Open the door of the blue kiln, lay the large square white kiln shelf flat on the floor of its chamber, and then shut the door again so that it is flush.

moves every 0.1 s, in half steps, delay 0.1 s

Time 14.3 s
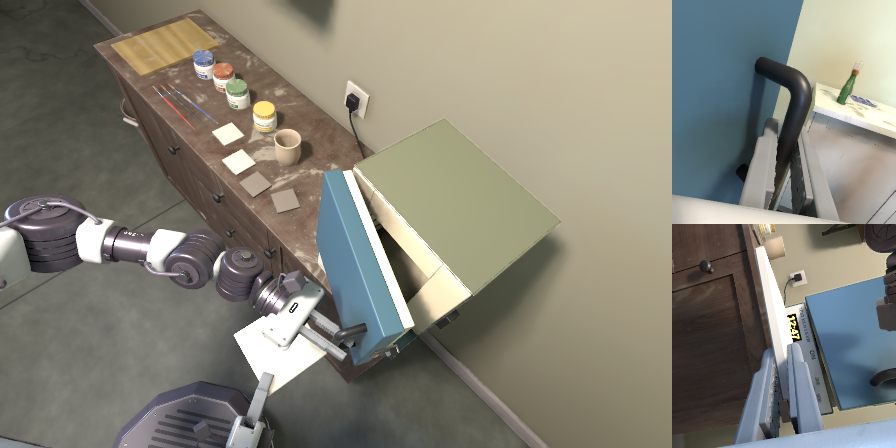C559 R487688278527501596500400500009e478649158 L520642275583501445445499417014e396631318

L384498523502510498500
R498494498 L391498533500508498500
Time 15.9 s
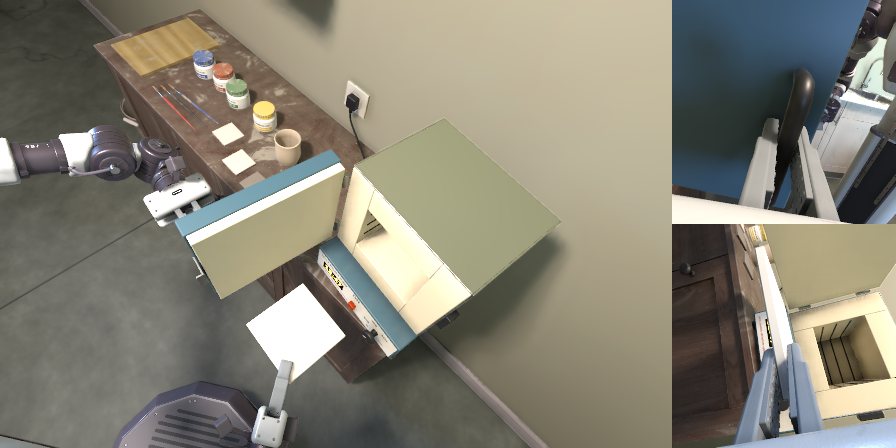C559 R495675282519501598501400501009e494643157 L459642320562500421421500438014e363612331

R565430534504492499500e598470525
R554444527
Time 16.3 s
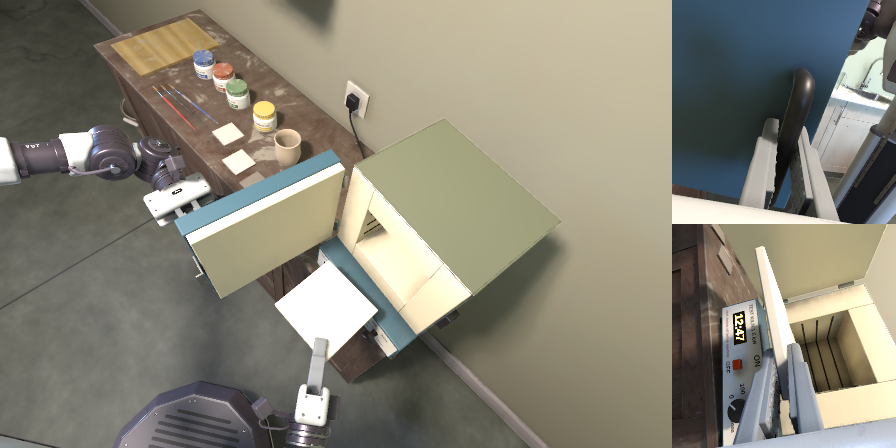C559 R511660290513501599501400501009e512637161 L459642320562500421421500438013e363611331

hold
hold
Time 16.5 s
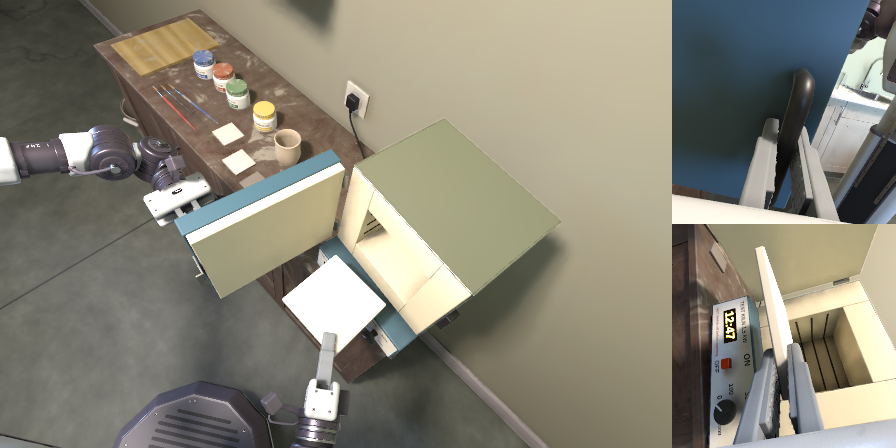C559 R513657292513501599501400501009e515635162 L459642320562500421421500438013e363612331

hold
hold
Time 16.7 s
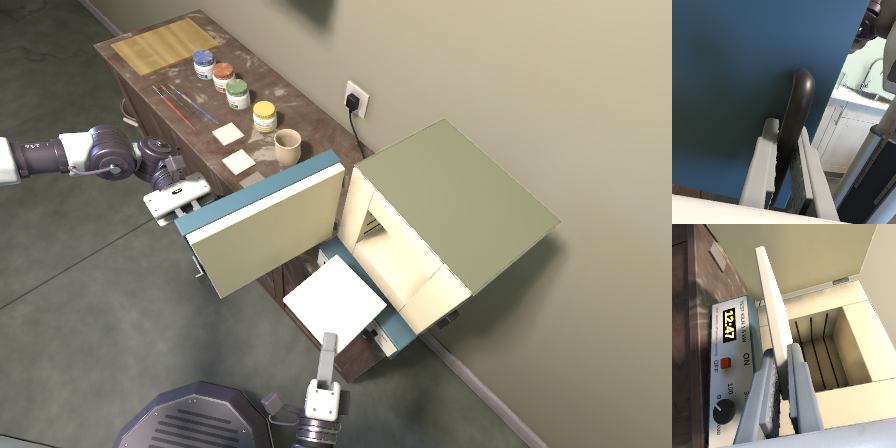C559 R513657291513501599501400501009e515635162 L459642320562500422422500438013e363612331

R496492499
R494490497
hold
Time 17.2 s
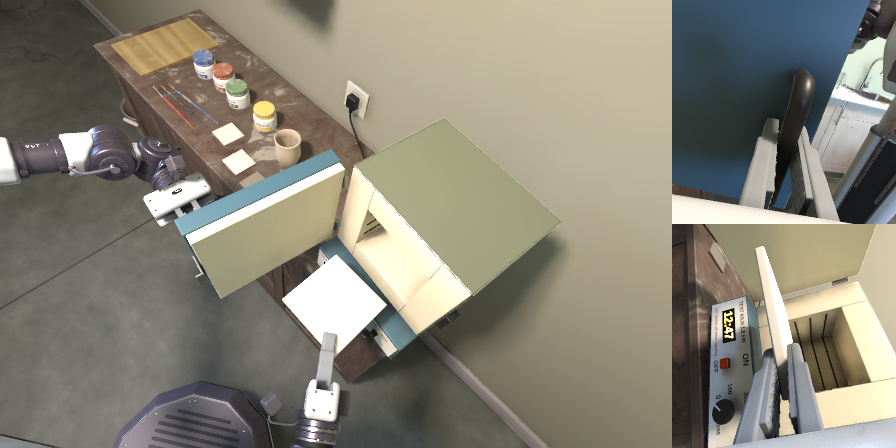C559 R513657291513501599501400500009e515635162 L459642320562500422422500438013e363612331

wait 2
R505492507504506499500
R517490520504514499500
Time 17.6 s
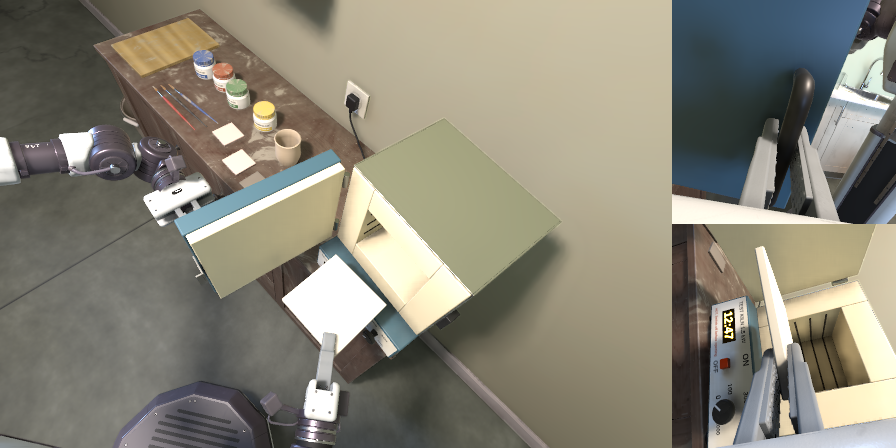C559 R513657291513501599501400501009e515635162 L459642320562500422422500438013e363612331

R531488532504518497500
R541488539504516497500
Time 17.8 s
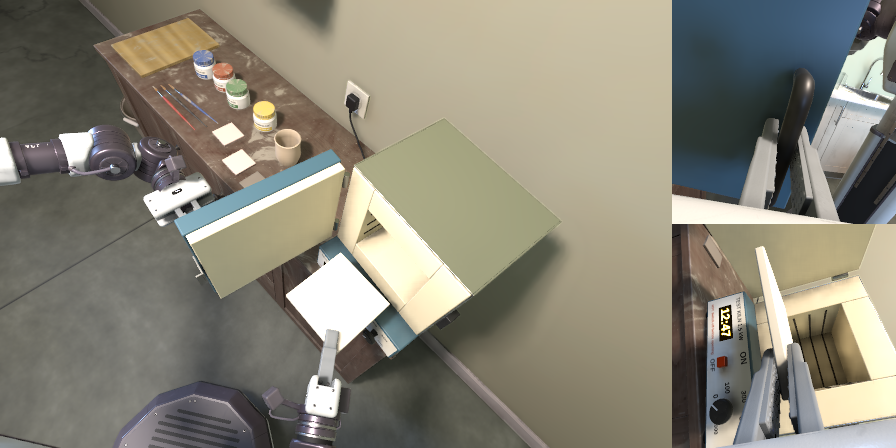C559 R515657293517501598501400500009e513639163 L459642320562500422422500438013e363612331

R552488544504510499500
R556490545504504499500
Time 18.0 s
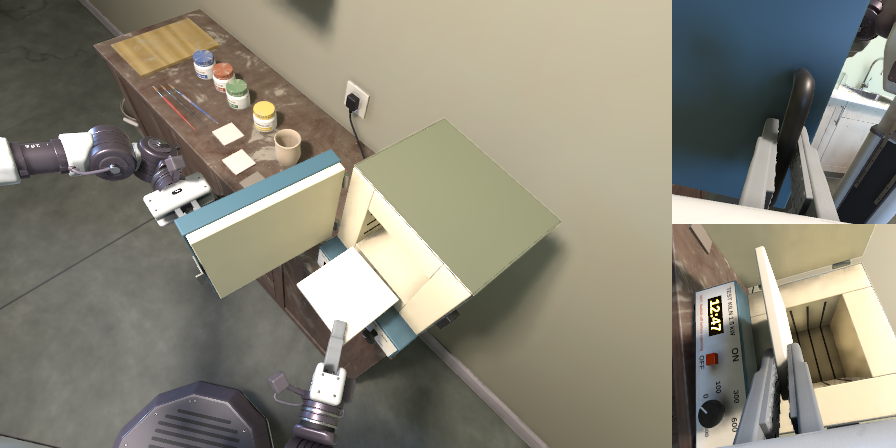C559 R519656297523501597500400500009e512643167 L459642320562500422422500438013e363612331

R558492543
R558494541
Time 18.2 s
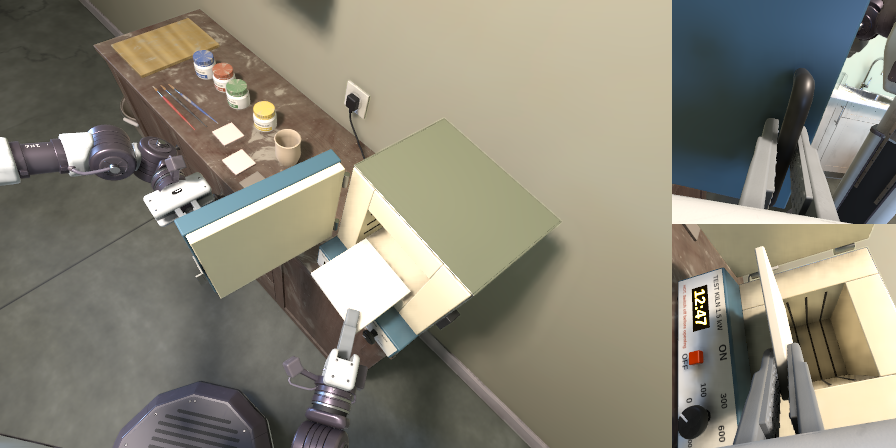C559 R526656303525500597501400500009e517645172 L459642320562500422422500438013e363612331

R551494538
R545498532 L492500501
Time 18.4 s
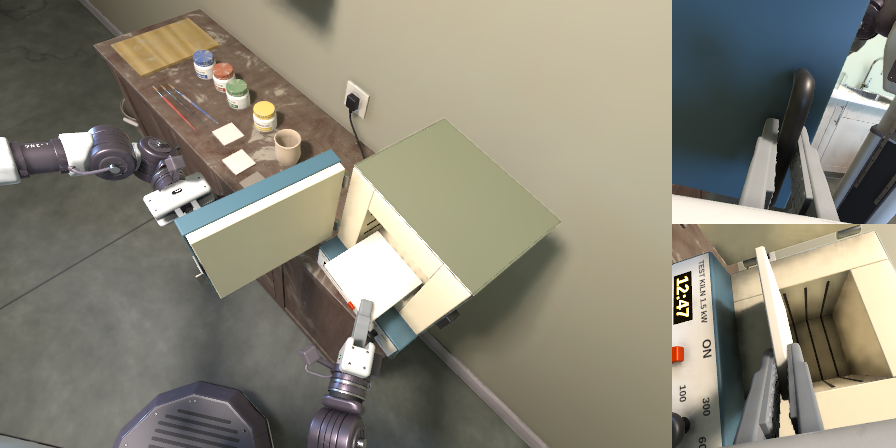C559 R532656307525500597501400500009e522645176 L459642320562500422422500438013e363611331

R534502526
R525506519
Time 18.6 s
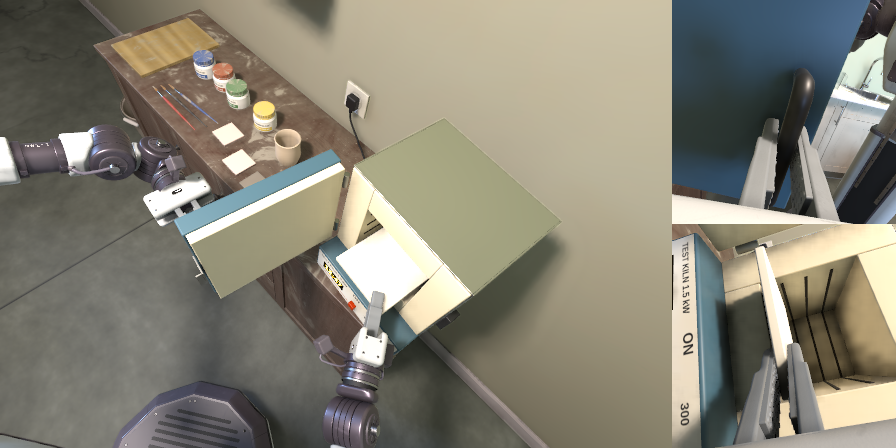C559 R538656311525500597501400500009e525644180 L459642320562500422422500438013e362611331

R511508509
R502510500e505502509
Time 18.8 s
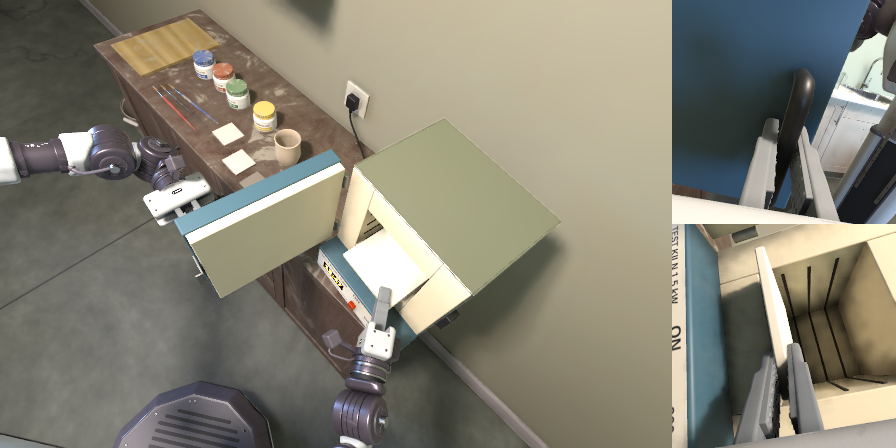C559 R541657314525500597501400500009e527645182 L459642320562500422422500438013e362611331

R496504497e505500507
Re503502506
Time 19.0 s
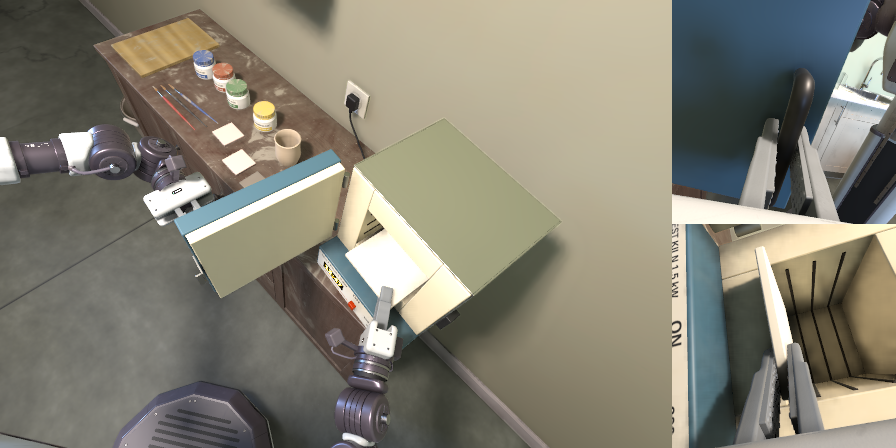C559 R542659314525500597501400500009e527645183 L459642320562500422422500438013e362611331

hold
hold
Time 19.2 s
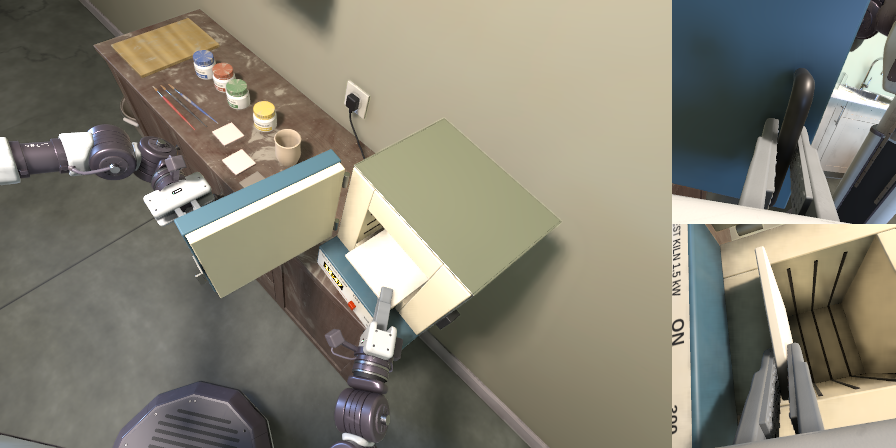C559 R542659314525500597500400500009e527645183 L459642320562500422422500438013e362611331

R496496499500500500514
hold
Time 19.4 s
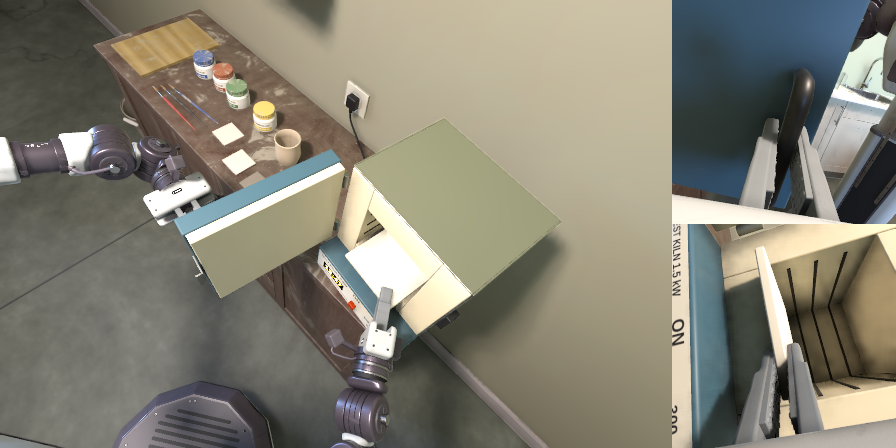C559 R542659314525500597500400500010e527645183 L459642320562500422422500438013e362611331

hold
hold
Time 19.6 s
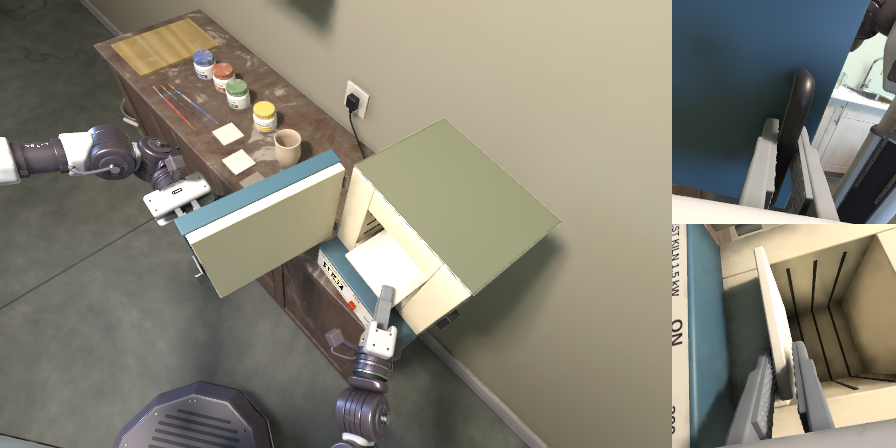C559 R542659314525500597500400500022e528645183 L459642320562500422422500438013e363611331

hold
hold
R487496492
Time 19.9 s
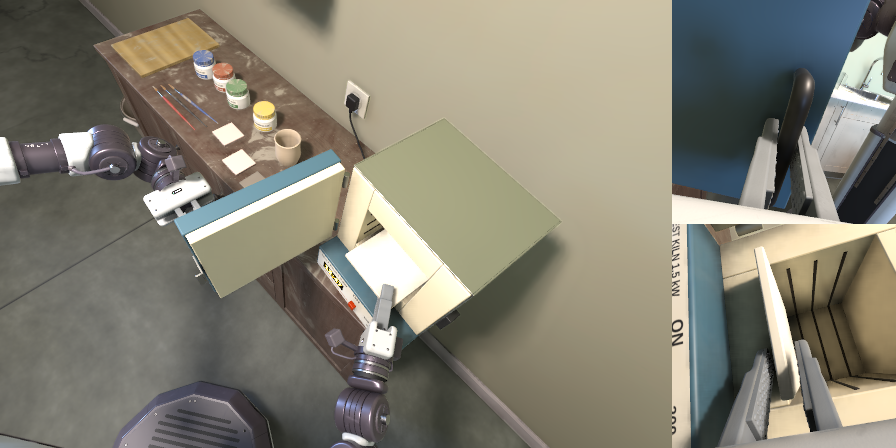C559 R542659314525500597500400500024e528645183 L459642320562500422422500438013e363611331

R471496480
R454496470
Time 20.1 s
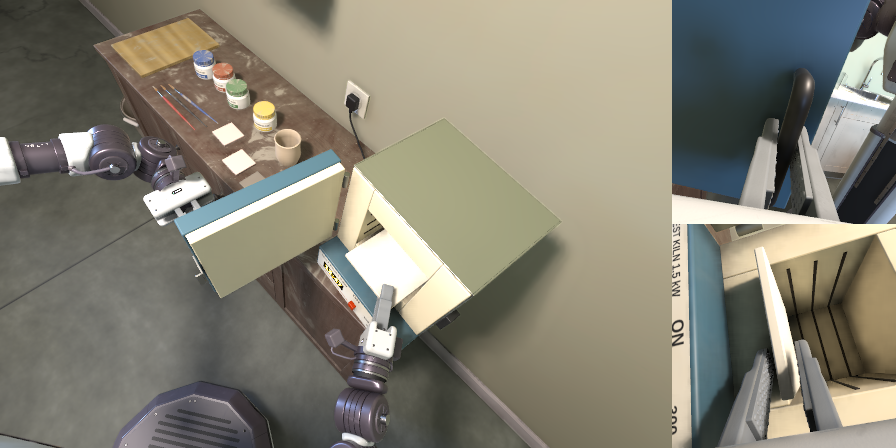C559 R541659314525500597500400500024e527645183 L459642320562500422422500438013e362611331

R443494469498500500500
R442484488496500501500
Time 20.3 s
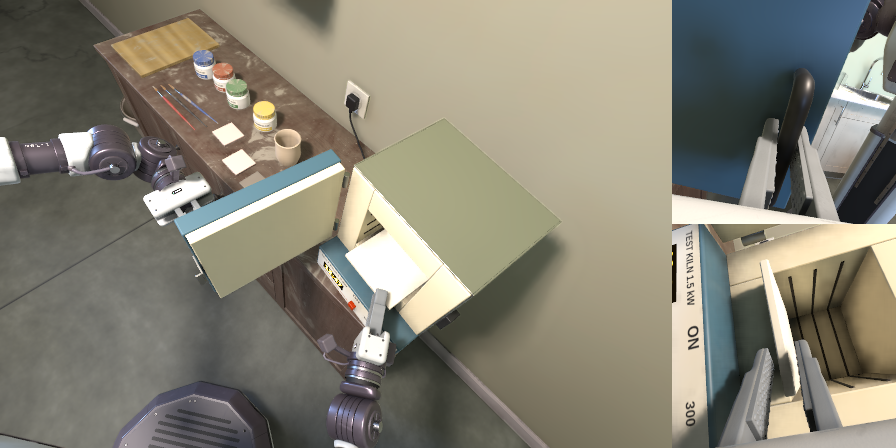C559 R537659311525500597500400500024e525645180 L459642320562500422422500438013e362612331

R448474519494498501500
R465470541494498501500
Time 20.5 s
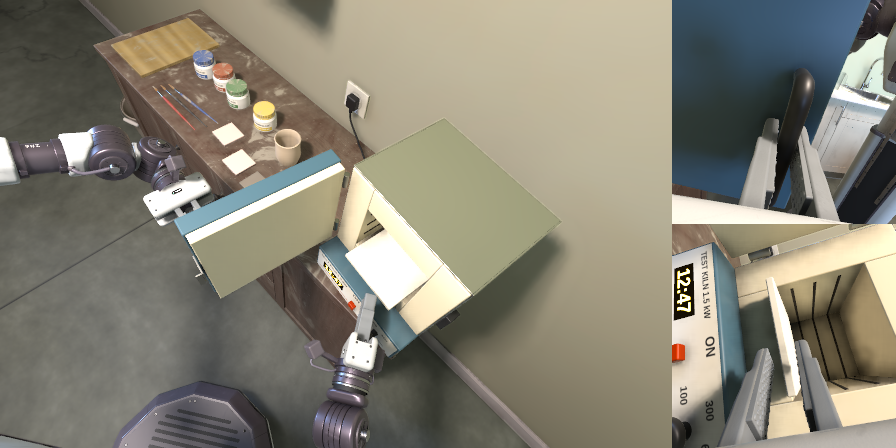C559 R531658309525502597501400502024e522646178 L459642320562500422422500438013e363612331

R488478544
R506486533496500501500
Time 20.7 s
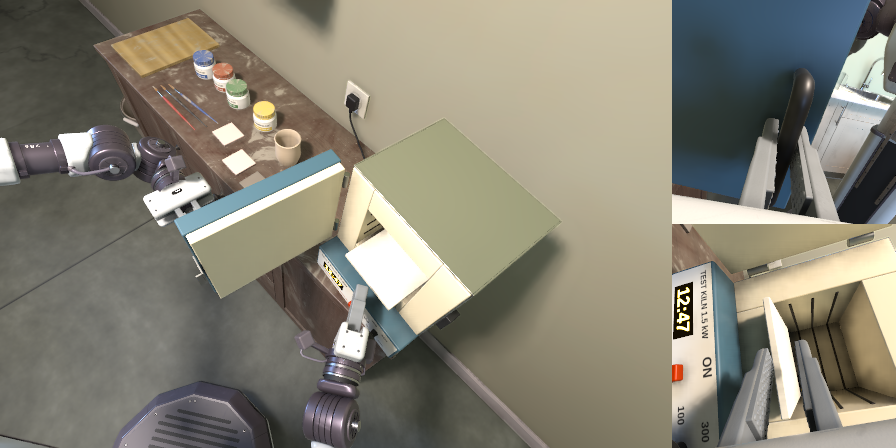C559 R528656312525503597501400503024e522649182 L459642320562500422422500438013e363612331

R517492524498500500500
R523494519
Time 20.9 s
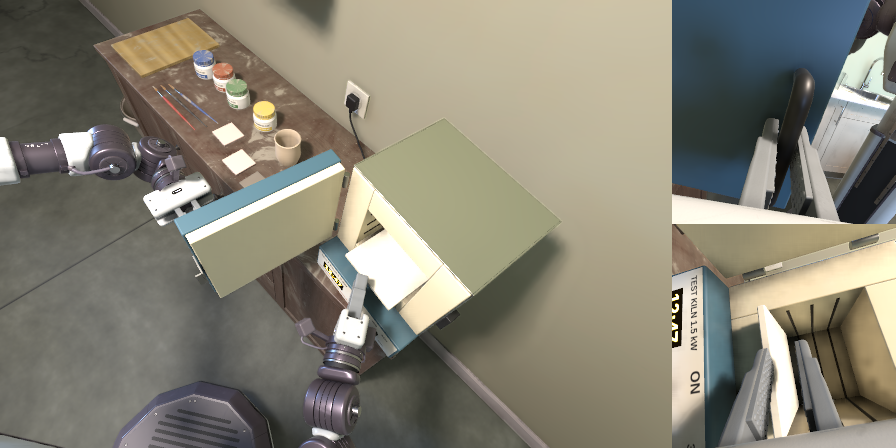C559 R528655316525505597501400505024e524650186 L459642320562500422422500438013e363611331

R527496519
R525496519
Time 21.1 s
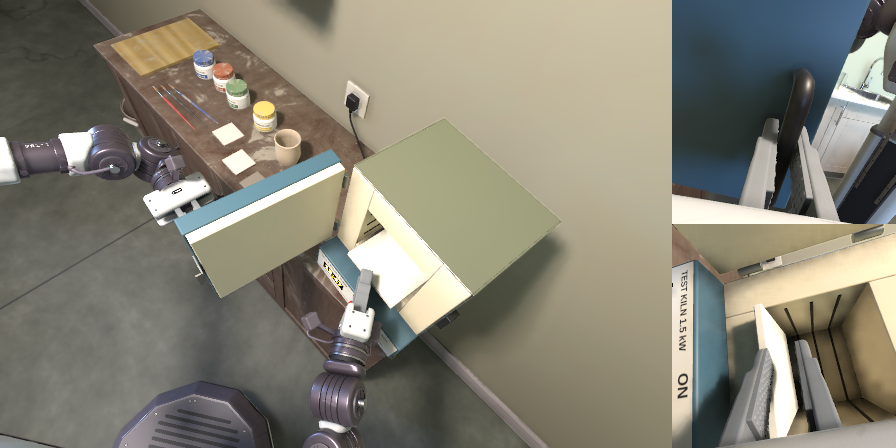C559 R531654319525506597502400505024e526649188 L459642320562500422422500438013e363612331

R525498519
R522496517
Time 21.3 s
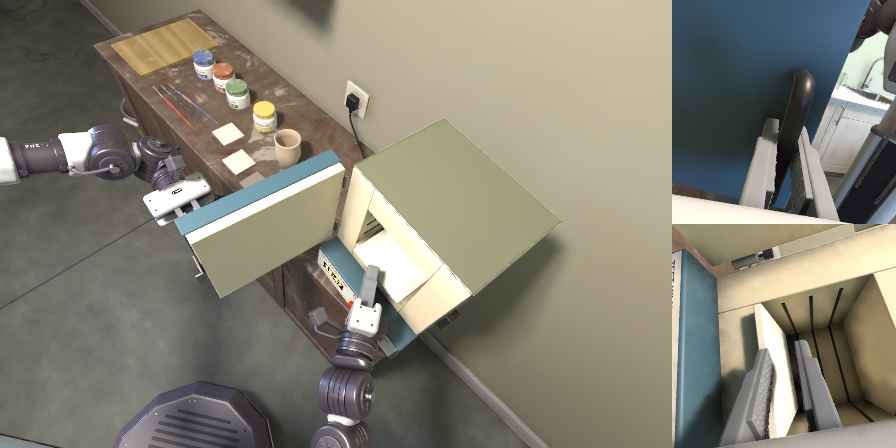C559 R534654322525505597502400505024e528648190 L459642320562500422422500438013e362612331

R522496517
R509494507
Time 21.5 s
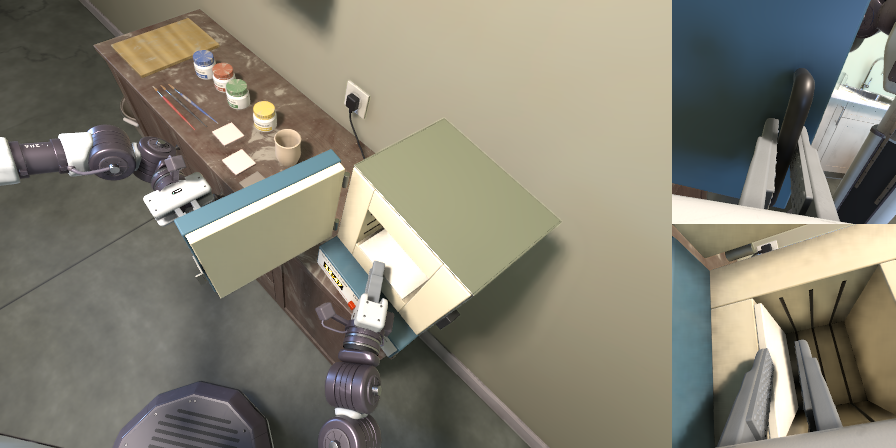C559 R537654324525505597502400505024e530648192 L459642320562500422422500438013e362612331

R489492491
R464488474
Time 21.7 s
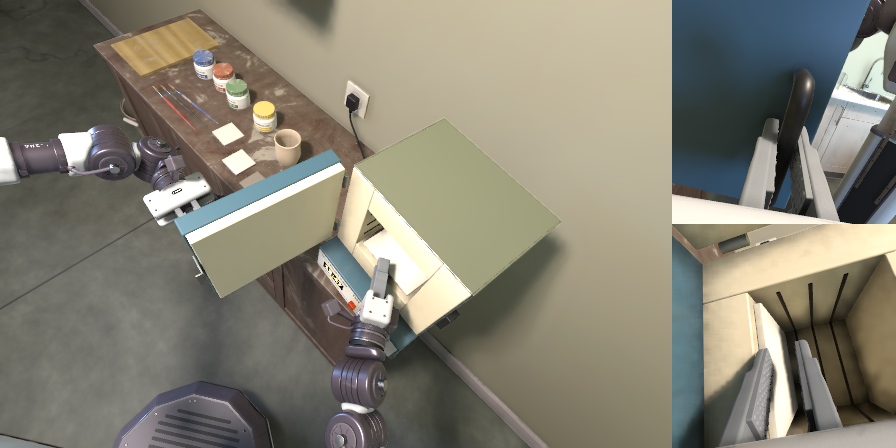C559 R539654325525505597502400505024e531647193 L459642320562500422422500438013e362612331

R449484462
R447484463
